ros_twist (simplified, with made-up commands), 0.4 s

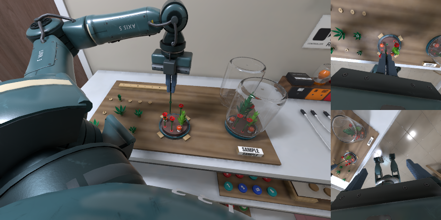R 408 -85 1274, 0 0 -100, 0 -100 0, 110. L 372 336 1012, 0 1 -100, 55 -84 0, 4. Base. Head 47 44. Camera 85 59 1295, 49 52 -70, 73 -69 0

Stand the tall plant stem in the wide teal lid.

right_twist: {linear: {x: 0.000, y: 0.000, z: 0.000}, angular: {x: 0.00, y: 0.00, z: 0.00}}
right_gripper: {position: 0.110}
left_twist: {linear: {x: -0.001, y: -0.020, z: -0.063}, angular: {x: 0.01, y: 0.01, z: -0.08}}
left_gripper: {position: 0.005}
cmd_vel: {linear: {x: 0.000, y: 0.000}, angular: {z: 0.000}}
head: {pan: 0.00, tilt: 0.00}
